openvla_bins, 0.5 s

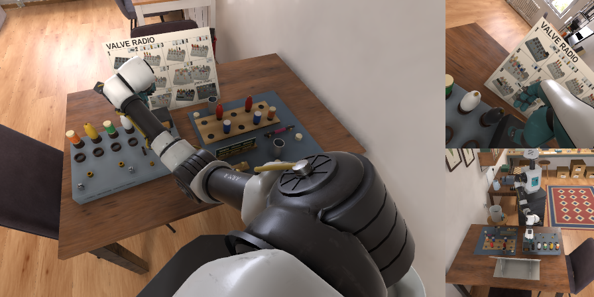R -275 -159 773, 0 55 84, -39 -77 50, 35, tips 15 21 124, 24 70 125, 6 72 126, -10 41 58, -22 41 53. Base. Head -49 53. Camera 698, 2 -59 -81

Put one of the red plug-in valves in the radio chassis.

216 111 152 126 128 128 98 128 128 128 127 128 128 128 128 128 127 129 132 129 127 131 128 128 128 128 128
